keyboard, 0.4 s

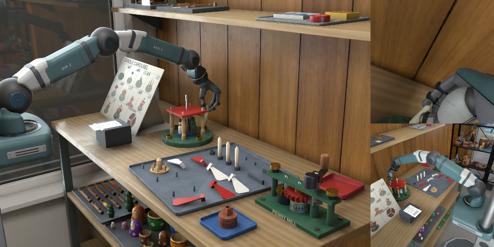R 74 520 1788, -18 97 15, 95 14 28, 5, tips 15 36 124, 24 58 126, 6 55 125. Base. Camera 637, -1 31 95, 100 3 0

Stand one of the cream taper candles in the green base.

> d16 r24 s46 e2 l2 x5
